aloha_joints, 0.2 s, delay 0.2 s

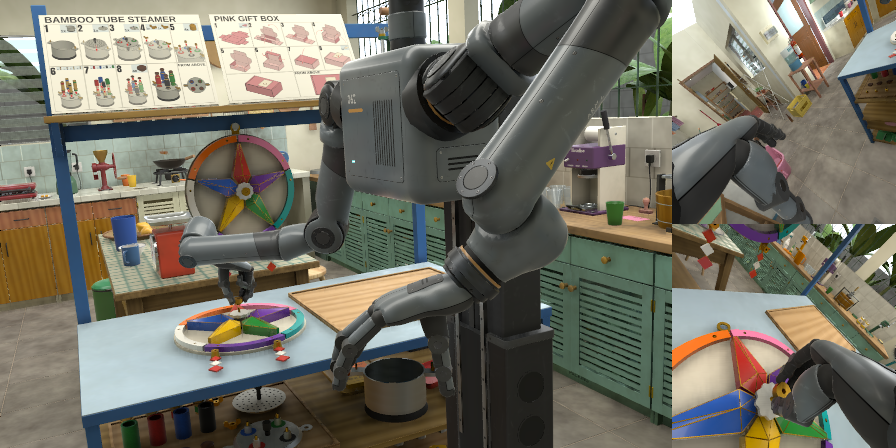R joints 0 17 34 77 -18 -107 120, 248 -621 914, 0 0 -100, -94 -35 0, 18, tips 17 30 123, 25 65 124, 6 64 124, -14 43 56. L joints 49 134 -98 134 -159 -17 -124, 300 368 1083, 18 -10 -98, -86 47 -20, 96, tips 17 13 122, 29 -106 123, 6 -107 125, -18 -107 121. Torso joints 853. Base. Camera 602 953 1381, -38 -91 -18, -92 39 -7
[0.850, 2.344, -1.703, 2.339, -2.779, -0.303, -2.156, 1.00, 0.017, 0.013, 0.122, 0.029, -0.106, 0.123, 0.006, -0.107, 0.125, -0.018, -0.107, 0.121, 0.004, 0.292, 0.585, 1.349, -0.306, -1.865, 2.095, 0.18, 0.017, 0.030, 0.123, 0.025, 0.065, 0.124, 0.006, 0.064, 0.124, -0.014, 0.043, 0.056, 0.853, 0.000, 0.000, 0.000]

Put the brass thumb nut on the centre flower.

[0.850, 2.343, -1.703, 2.339, -2.779, -0.304, -2.156, 1.00, 0.017, 0.013, 0.122, 0.029, -0.106, 0.124, 0.006, -0.107, 0.125, -0.018, -0.107, 0.121, 0.016, 0.297, 0.581, 1.307, -0.301, -1.854, 2.098, 0.03, 0.018, 0.045, 0.118, 0.025, 0.059, 0.123, 0.006, 0.054, 0.120, -0.013, 0.043, 0.056, 0.853, 0.000, 0.000, 0.000]
